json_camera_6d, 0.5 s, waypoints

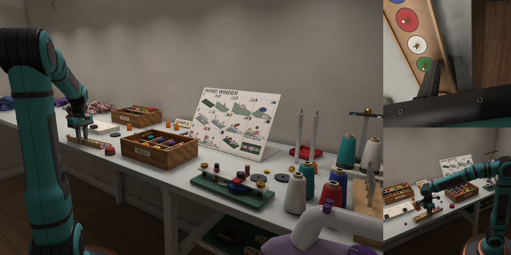R -537 61 1270, 0 96 27, -53 23 -82, 24. Base. Camera 1220, -1 -96 -26
{"arm": {"position": [-0.537, 0.061, 1.270], "rotation": [0.848, 0.139, -0.511, -0.529, 0.230, -0.817], "gripper": 0.024}, "base": [0.000, 0.000, 0.000]}

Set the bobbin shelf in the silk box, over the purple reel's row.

{"arm": {"position": [-0.537, 0.058, 1.269], "rotation": [0.848, 0.138, -0.511, -0.529, 0.229, -0.817], "gripper": 0.000}, "base": [0.000, 0.000, 0.000]}
